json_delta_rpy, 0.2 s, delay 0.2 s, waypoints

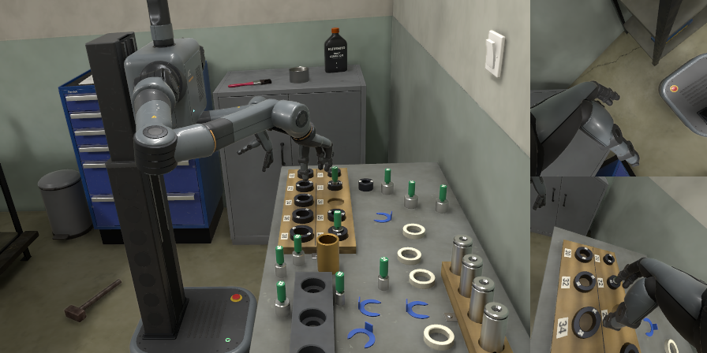R 485 -206 958, 0 0 -100, 62 79 0, 66, tips 16 5 124, 27 88 125, 6 87 125, -13 40 63. L 238 316 776, -62 9 -78, -78 -5 62, 96, tips 17 13 122, 29 -106 123, 6 -107 125, -18 -107 121. Base. Camera 492 -1485 1543, -11 90 -42, 99 8 -8

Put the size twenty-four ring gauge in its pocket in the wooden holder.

{"right": {"position": {"x": 77.3, "y": 47.8, "z": 7.7}, "grip": 0.70, "thumb": {"thumb_x": 0.0, "thumb_y": 0.7, "thumb_z": 0.0}, "index": {"index_x": 0.2, "index_y": 0.4, "index_z": 0.0}, "middle": {"middle_x": 0.0, "middle_y": 0.5, "middle_z": 0.0}, "ring": {"ring_x": 0.0, "ring_y": 0.0, "ring_z": 4.0}}, "left": {"position": {"x": 0.5, "y": 0.1, "z": -0.1}, "rotation": {"roll": 0.0, "pitch": 0.1, "yaw": 0.5}}, "base": {"forward": 0.1, "left": 0.0, "turn_left": 0.0}}
